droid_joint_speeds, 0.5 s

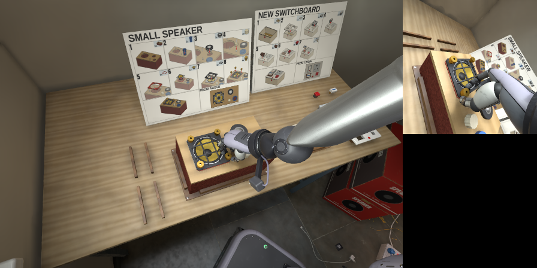R joints 149 1 11 131 43 24 -32, 452 -110 140, 0 0 -100, 99 -14 0, 10, tips 9 24 103, 14 55 104, 6 37 52, -9 37 47. Torso joints 802. Base. Camera 416 149 630, 23 -47 -85, -82 -57 9

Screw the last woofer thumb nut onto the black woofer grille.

[0.00, 0.01, 0.00, 0.00, -0.01, 0.01, 0.00, 0.90, 0.000, 0.000, 0.000, 0.000, -0.010, -0.001, 0.000, 0.000, 0.000, 0.000, 0.000, 0.000, 0.000, 0.000, 0.000, 0.000]
